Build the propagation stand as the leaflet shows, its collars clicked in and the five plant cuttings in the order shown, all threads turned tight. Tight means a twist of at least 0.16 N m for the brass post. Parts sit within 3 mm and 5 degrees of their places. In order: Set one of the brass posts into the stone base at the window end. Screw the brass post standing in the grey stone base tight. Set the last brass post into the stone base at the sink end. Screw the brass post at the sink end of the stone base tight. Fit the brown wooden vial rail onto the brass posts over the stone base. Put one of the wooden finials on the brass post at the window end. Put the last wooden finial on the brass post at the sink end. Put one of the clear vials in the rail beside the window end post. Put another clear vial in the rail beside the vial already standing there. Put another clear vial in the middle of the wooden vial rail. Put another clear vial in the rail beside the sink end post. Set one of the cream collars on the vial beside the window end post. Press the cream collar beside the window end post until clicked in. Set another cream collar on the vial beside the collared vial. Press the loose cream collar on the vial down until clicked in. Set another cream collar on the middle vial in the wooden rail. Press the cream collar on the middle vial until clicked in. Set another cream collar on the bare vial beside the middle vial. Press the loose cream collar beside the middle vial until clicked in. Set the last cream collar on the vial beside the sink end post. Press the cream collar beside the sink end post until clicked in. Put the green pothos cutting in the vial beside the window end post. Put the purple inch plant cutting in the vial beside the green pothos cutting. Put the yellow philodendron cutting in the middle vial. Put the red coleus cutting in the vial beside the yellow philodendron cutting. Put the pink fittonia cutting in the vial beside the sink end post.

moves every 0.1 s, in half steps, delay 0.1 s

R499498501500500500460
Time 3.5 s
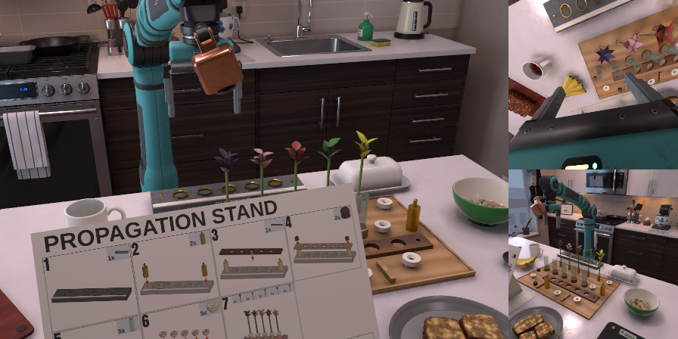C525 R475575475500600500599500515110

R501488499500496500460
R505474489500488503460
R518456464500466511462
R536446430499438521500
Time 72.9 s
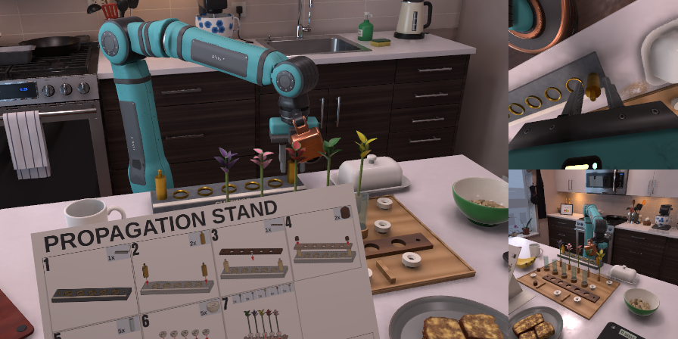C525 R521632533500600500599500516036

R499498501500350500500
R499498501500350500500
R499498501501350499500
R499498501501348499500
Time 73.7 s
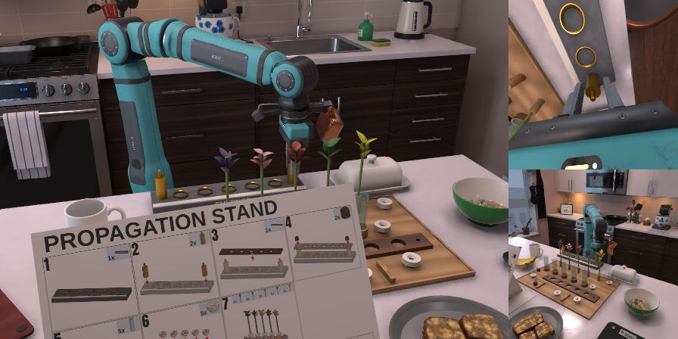C525 R521632533500600500473500596036

R499498501500350500500
R499498501500364500492
R499498501500404500500
R499498501500448500492
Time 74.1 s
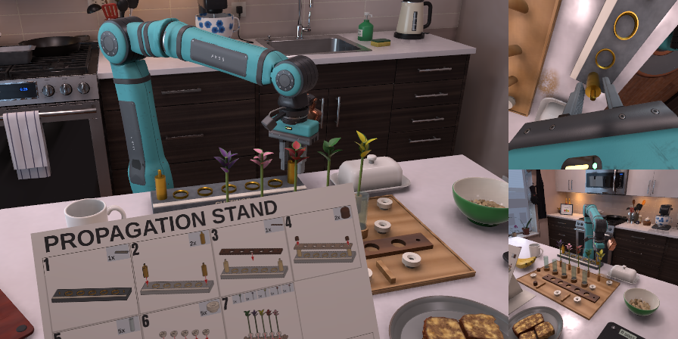C525 R521631533500600500411500546028

hold
R499498501500496500492
hold
R499498501500514500500
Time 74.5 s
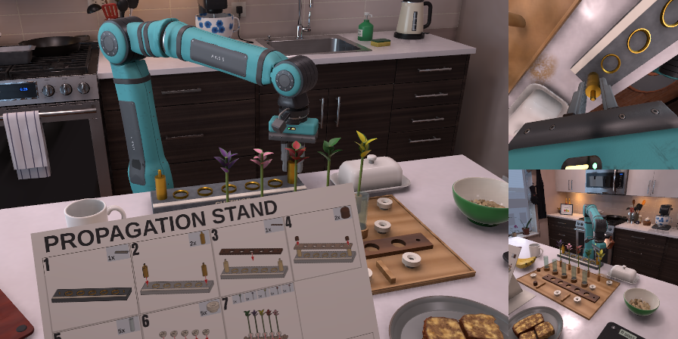C525 R521631533500600500403500524025

R499498501500556500500
R499498501500600500500
R499498501501634501500
R497498503501646501500
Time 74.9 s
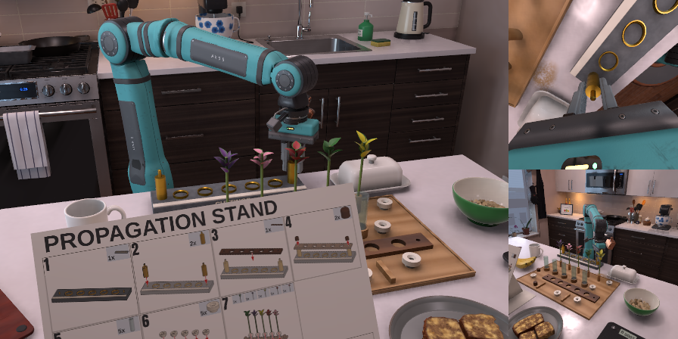C525 R521631533500600500411500546024

R497498503500650500500
R497498503500650500500
R497498503500652500500
R497498503500652500500
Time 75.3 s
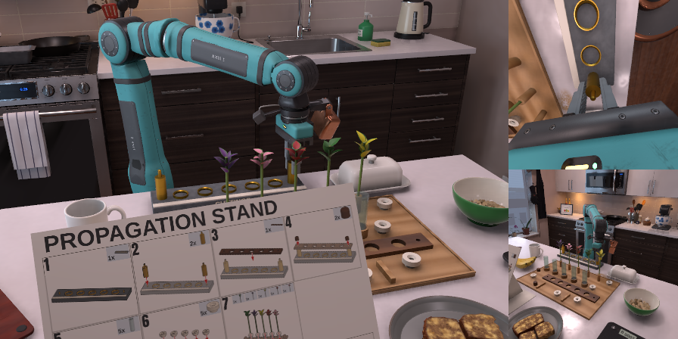C525 R521631533500600500473500596024

R497498503500652500500
R497498503500652500500
R497498503500652500500
R497498503500650500500
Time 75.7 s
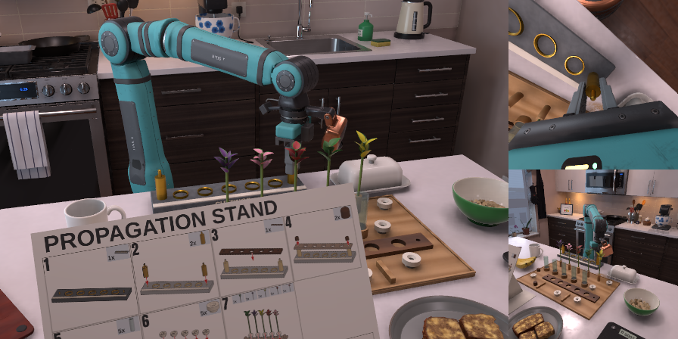C525 R521632533500600500553500585024

R497498503500650500500
R497498503500650500500
R497498503500652500500
R497498503500652500500
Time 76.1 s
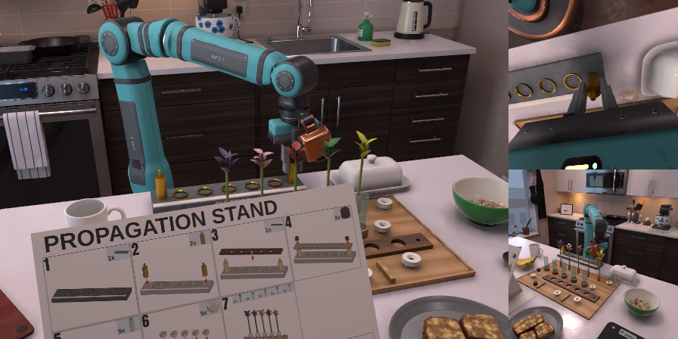C525 R521632533500600500599500517024

R499498504500652500500
R499498504500650500500
R500500503500648500500
R499500501500648500500
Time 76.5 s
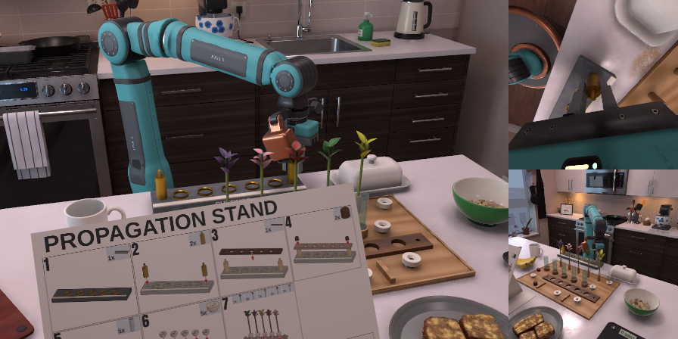C525 R521632533500600500579500439025

R497500500500648500500
R497498500500640500500
R499498501500602500500
R499498501500558500500
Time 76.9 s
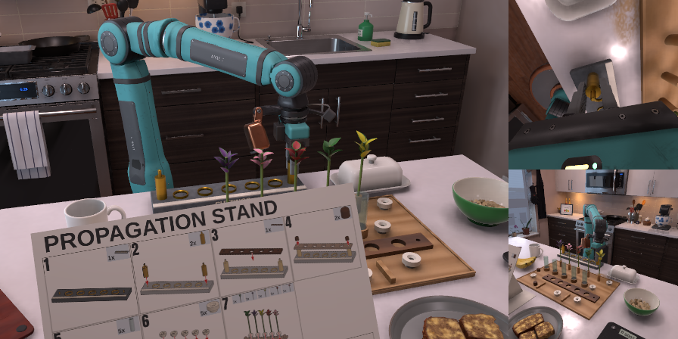C525 R521632533500600500511500401025

hold
R499498501
hold
hold
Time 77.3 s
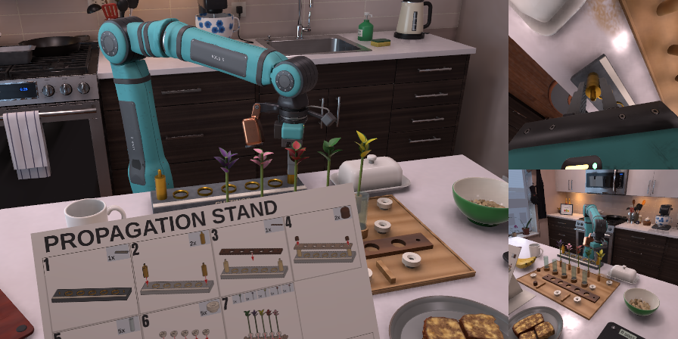C525 R521632533500600500486500401025

R499498501500526500500
R499498501500546500500
R499498501500548500500
hold
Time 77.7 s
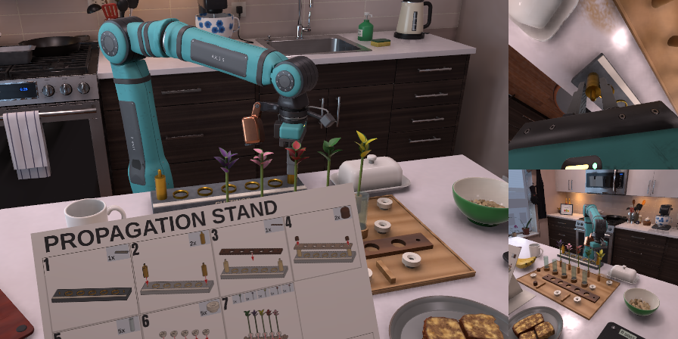C525 R521632533500600500473500404025

hold
hold
hold
hold
R499498501500502500512
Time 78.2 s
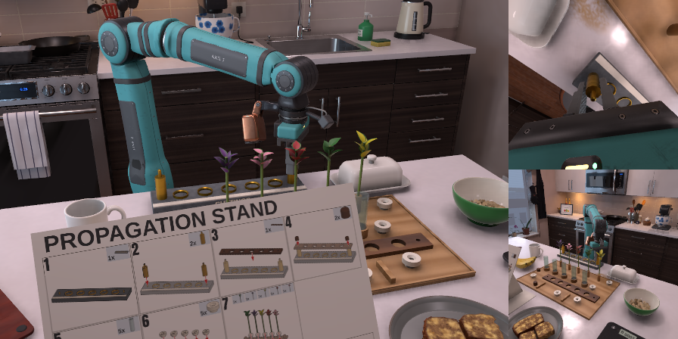C525 R521632533500600500465500406024

hold
hold
hold
R499492501
R497482503
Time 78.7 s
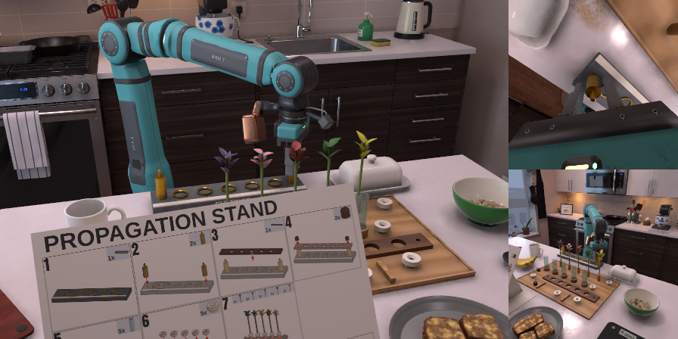C525 R521632533500600500464500407036

R499456501
R497420500
R501386487499490499512
R503368467499472499500
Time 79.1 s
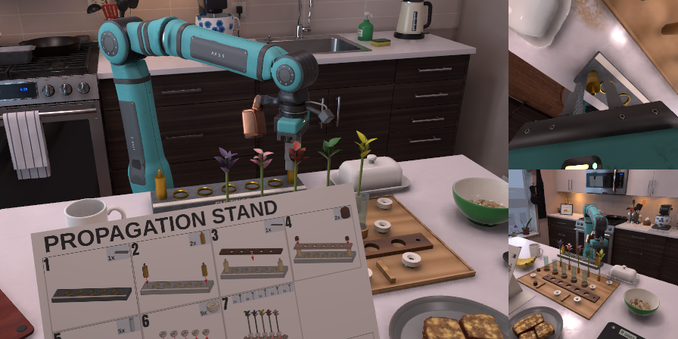C525 R521626533500600500464500407036

R511364436500444500500
R519368399500416500500
R525376372500394500500
R526386356500382500500
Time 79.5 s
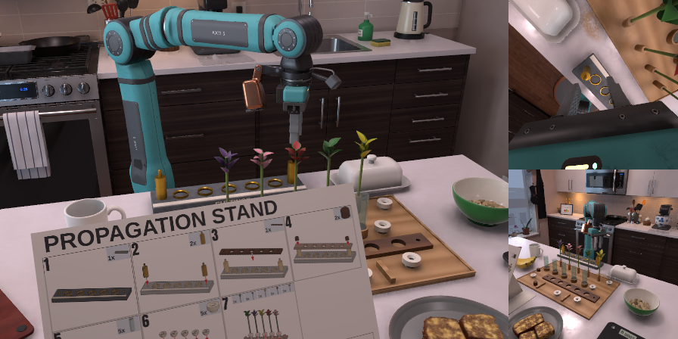C525 R522606525500600500487500401048

R528404352500378500500
R526436348500374500500
R527470347499372499500
R527506344499370499500
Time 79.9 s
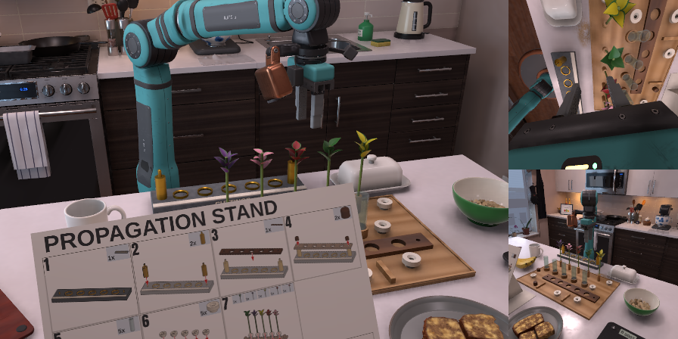C525 R527589502500600501551501414048

R526536342499370499500
R526576342497370500500
R525612347497372500500
R521640368499390499500
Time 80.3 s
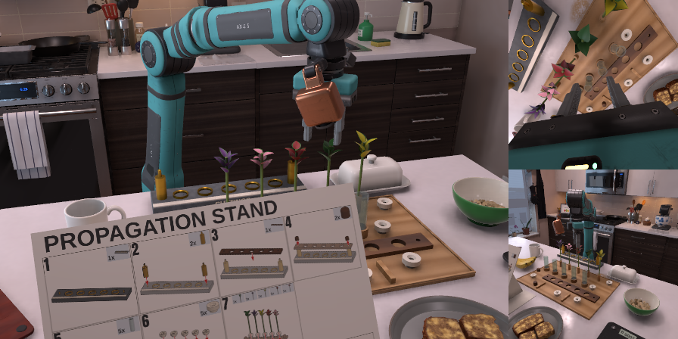C525 R531593477500600501595500468048

R516652396499414499500
R508652436499446499500
R503640467
R500608489
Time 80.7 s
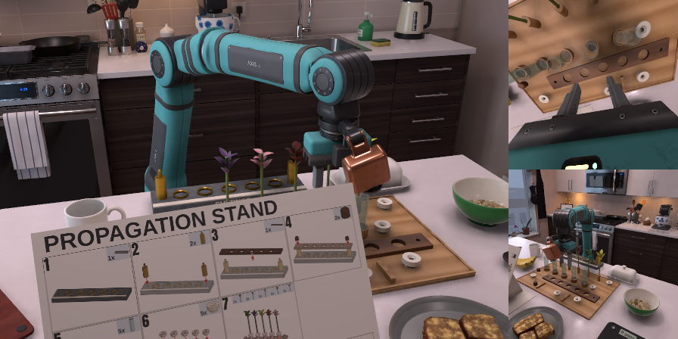C525 R534616458500600501598500520048

R497572497
R497536500
hold
hold
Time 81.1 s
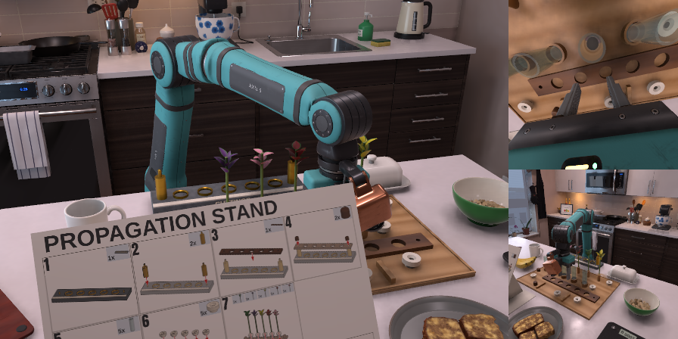C525 R535630457500600501597500525048

hold
hold
R499502501500498500500
R499506501
R499522501
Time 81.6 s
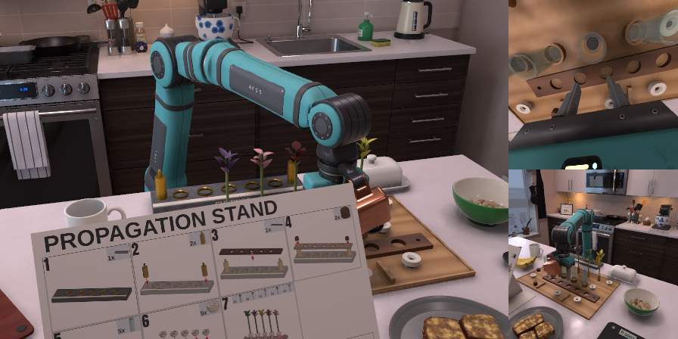C525 R535631457500600500597500525048

R497538503
R496550502
R496552502
R496542502
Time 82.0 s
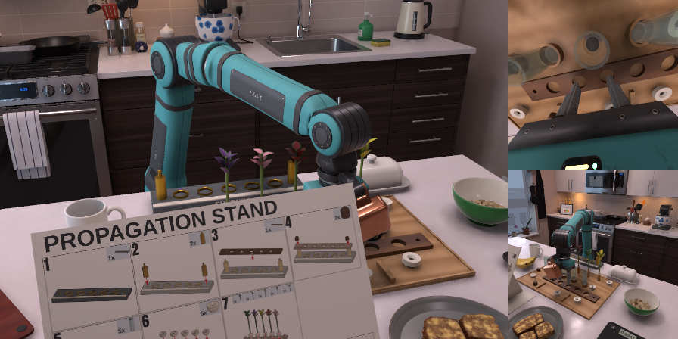C525 R535636457500600501597500525048

R499526501
R499512501
R499502501499500499460
R499498501499500499460
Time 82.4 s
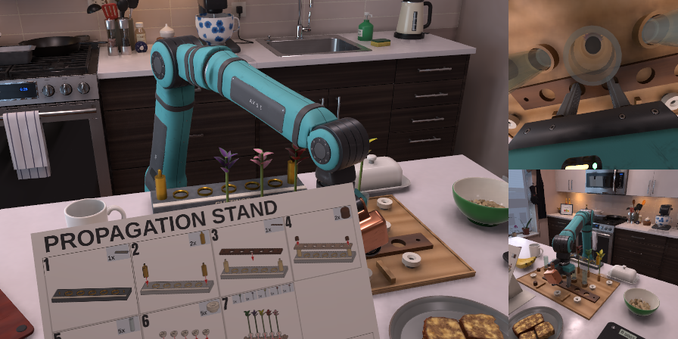C525 R535642457500600501597500525048

R497496503499500499460
hold
R499496501500500500500
hold
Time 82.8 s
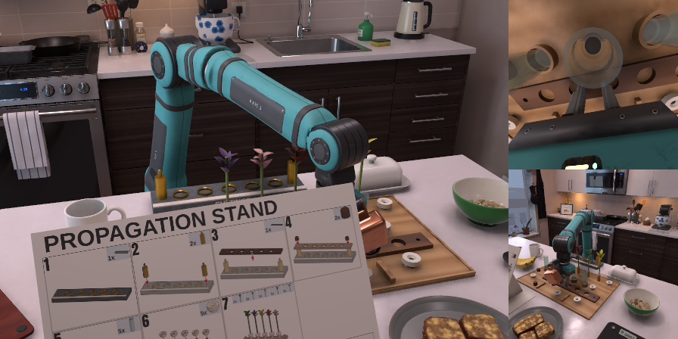C525 R534642457500600500597500525028

hold
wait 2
R497486503
R497470503
R497432503
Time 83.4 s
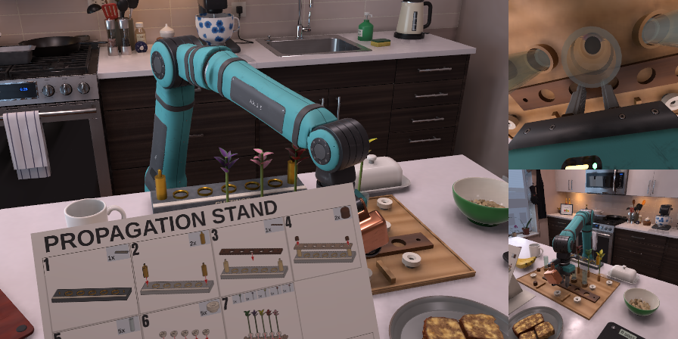C525 R535642457500600500597500525028

R497396500
R497366500
R496352504
R484350520
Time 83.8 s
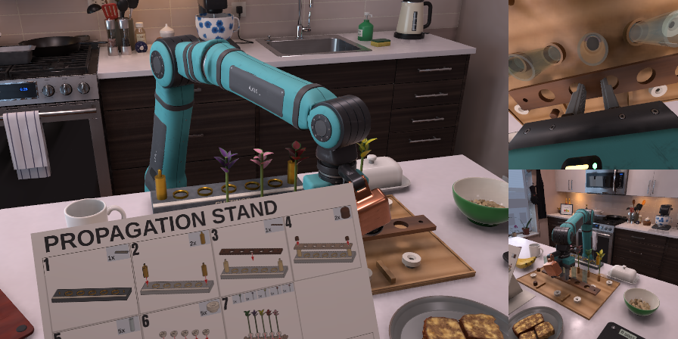C525 R535629457500600500597500525028

R467350540
R437352575
R412358604
R393384630
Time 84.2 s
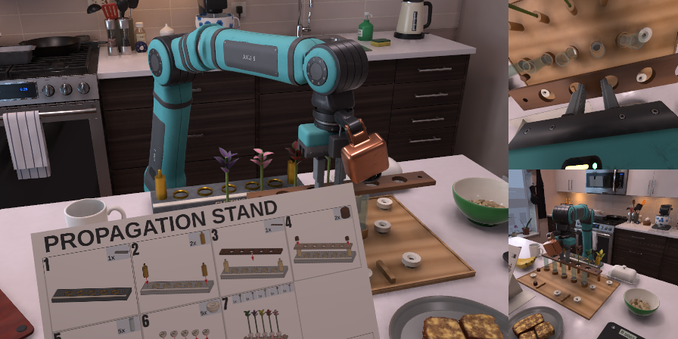C525 R531606461500600500597500525028

R382416642
R378458646
R375488646
R372510646
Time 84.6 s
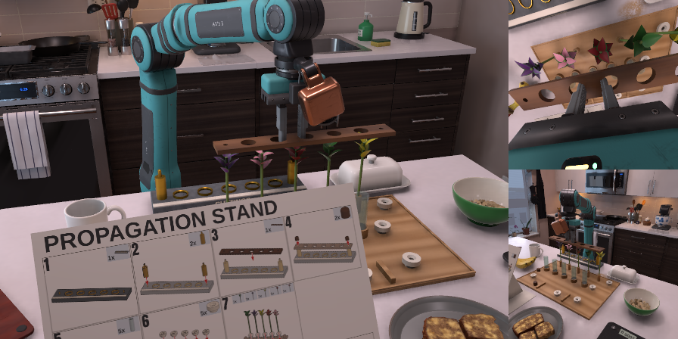C525 R514590483500600500597500525028

R372522643
R370538639
R370560630
R382600606
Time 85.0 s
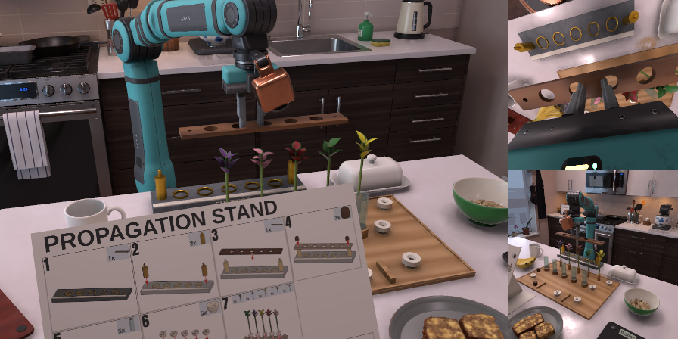C525 R494593505500600500597500525028

R400630579
R432622548
R460590525
R483548512
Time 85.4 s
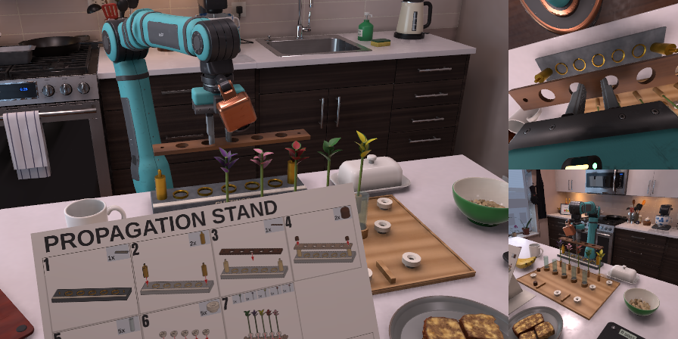C525 R477611520500600500597500525028

hold
hold
hold
hold
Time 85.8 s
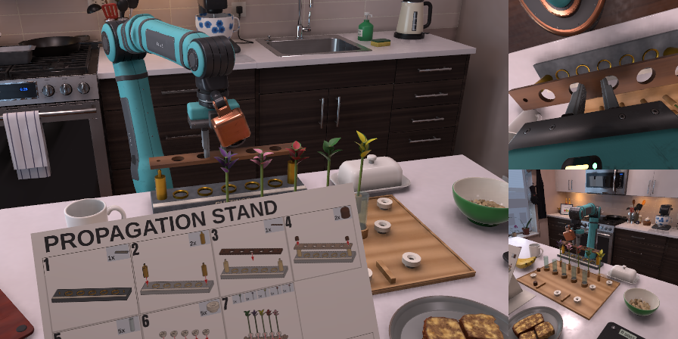C525 R475617521500600500597500525028

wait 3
R501498501
hold
hold
R500502503
R497506503
R497510503
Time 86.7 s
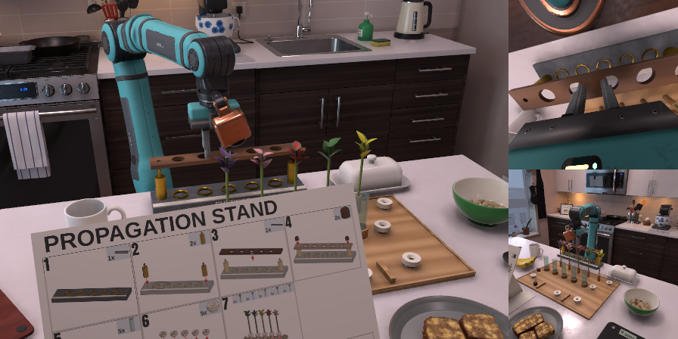C525 R475618521500600500597500525028

R499512501
R500512503
R500510503
R500508503
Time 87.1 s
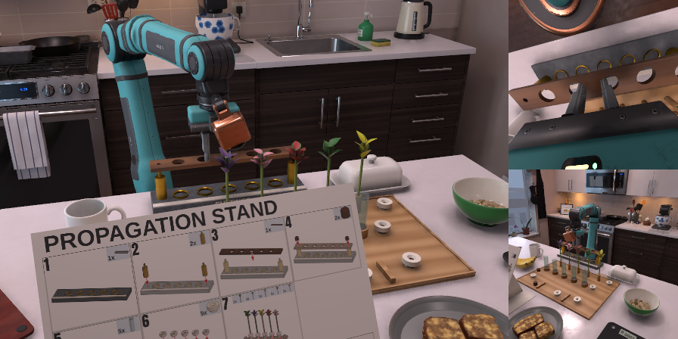C525 R475620521500600500597500525028

R499508501
R499508501
R499506501
R500504503
